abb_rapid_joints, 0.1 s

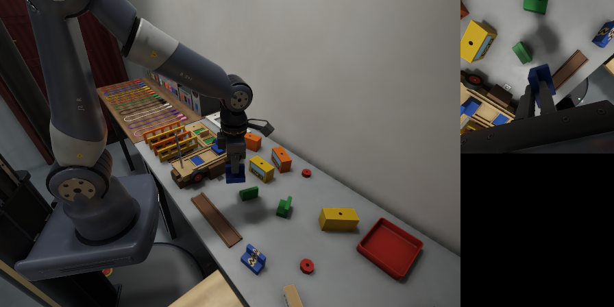R joints -8 21 103 0 55 14, 421 54 163, 0 0 -100, -9 -100 0, 11. Torso joints 457. Base. Camera 337 -426 594, 12 78 -62, 99 -16 -2
MoveAbsJ [-8.4,21.2,103.3,0.0,55.4,13.5], vmax, fine, tool0;
g_MoveTo 10.8;
Set_torso [456.6];
Set_base [0.0,0.0,0.0];

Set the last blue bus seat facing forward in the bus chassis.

MoveAbsJ [-13.8,18.4,104.4,0.0,57.1,28.5], vmax, fine, tool0;
g_MoveTo 0.1;
Set_base [0.1,-0.1,0.0];
